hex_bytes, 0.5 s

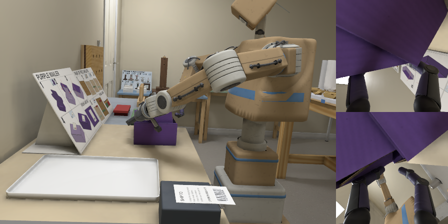R 40 232 1242, -21 25 -95, 65 76 5, 31, tips 0 -25 146, 0 23 147. L -106 242 1119, -35 35 87, -72 50 -49, 60, tips 0 38 146, 0 -38 146. Base. Camera 346, 1 19 98, 100 -6 0

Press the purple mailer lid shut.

8568FE824840802761BC180080080080080080082580280D79F83F93E8B4800800800800800800800800800
